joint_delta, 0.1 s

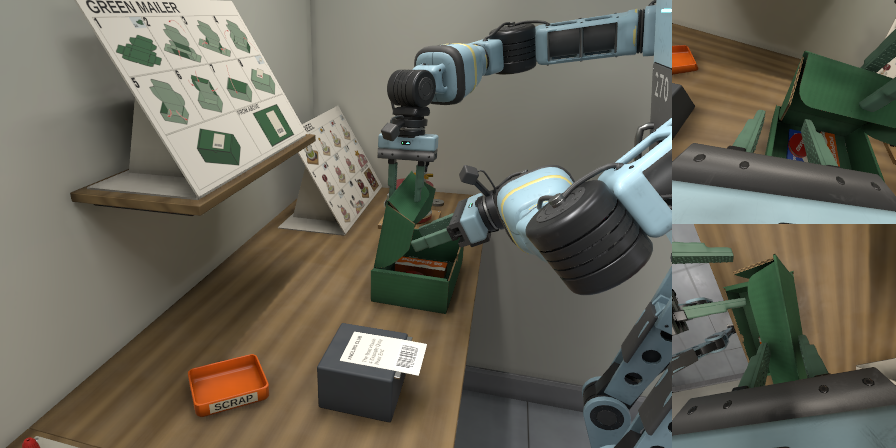R joints 91 11 -97 70 89 -74 -30, 511 -14 947, 0 11 -99, 100 0 0, 40. L joints 58 31 -93 114 -13 -81 95, 456 87 901, 87 -5 -49, -4 -100 4, 52. Torso joints 514. Base. Camera 325 967 1286, 30 -88 -38, -95 -32 -2

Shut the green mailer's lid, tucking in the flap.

R499500498498498502498499 L530609525531674684480514 B500500500
